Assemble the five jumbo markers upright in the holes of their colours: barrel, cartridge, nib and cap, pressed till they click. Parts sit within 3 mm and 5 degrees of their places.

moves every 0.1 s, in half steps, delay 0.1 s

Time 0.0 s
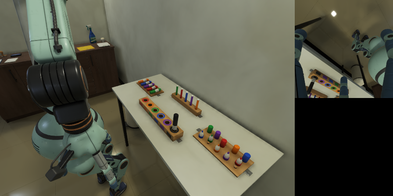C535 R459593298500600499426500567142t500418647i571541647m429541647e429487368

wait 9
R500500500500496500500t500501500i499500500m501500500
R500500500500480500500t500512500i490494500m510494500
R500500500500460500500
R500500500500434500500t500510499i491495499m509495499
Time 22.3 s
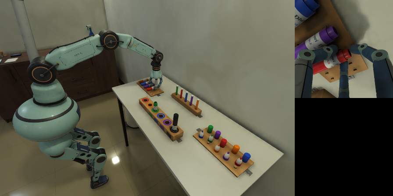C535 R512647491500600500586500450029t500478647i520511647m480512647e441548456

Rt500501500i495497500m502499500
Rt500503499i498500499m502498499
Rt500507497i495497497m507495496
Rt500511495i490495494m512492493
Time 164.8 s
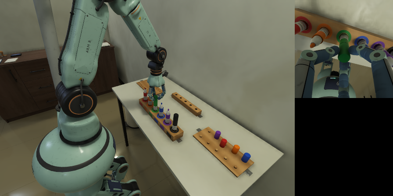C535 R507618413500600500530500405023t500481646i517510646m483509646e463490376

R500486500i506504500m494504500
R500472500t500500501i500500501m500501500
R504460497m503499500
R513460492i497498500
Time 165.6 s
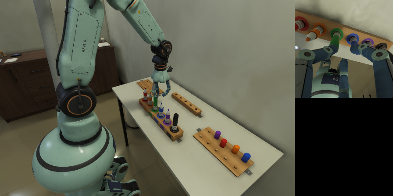C535 R516610406500600500530500405029t500477647i520511646m480511646e462489371

R584500434
R586500434
R584500434
R586500434
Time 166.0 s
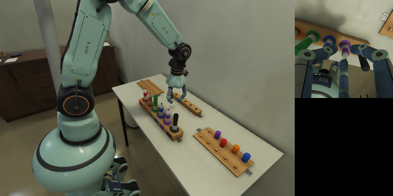C535 R535610392499600500530501405029t500477647i520511646m480511646e472493369

R584500436
R584500434
R586500434
R586502434
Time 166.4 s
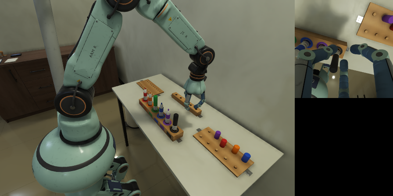C535 R553610377499600500530500405029t500477647i520511646m480511646e483499366

R586510434
R584520434
R578536439
R575548443
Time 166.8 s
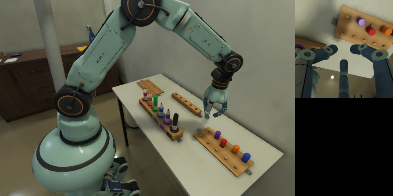C535 R571613363499600500530500405029t500477647i520511646m480511646e497510360

R571558446
R571564446
R568564448
R564562451
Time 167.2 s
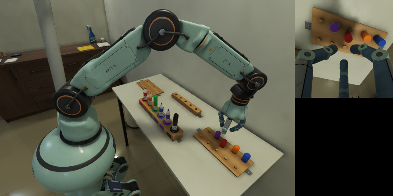C535 R587625350499600500530500405029t500477647i520511646m480511646e511527354

R547550463
R533536475
R515518490
hold
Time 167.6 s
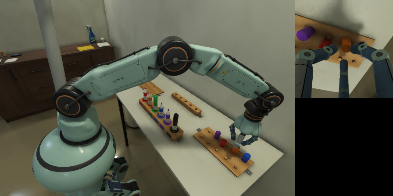C535 R596634343499600500530500405029t500477647i520511646m480511646e516538351

hold
hold
R500506502
R500512500
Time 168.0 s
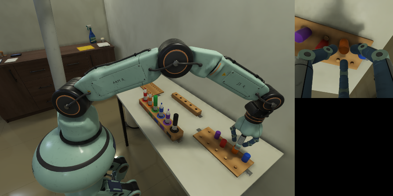C535 R596635343500600500530500405029t500477647i520511646m480511646e516539351

R500522500
R498528500
R498526500
R500518500
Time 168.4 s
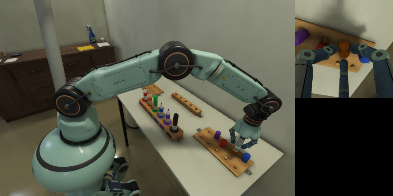C535 R596640343500600500530500405029t500477647i520511646m480511646e517542351

hold
hold
Rt500506499i496498500m504498500
hold
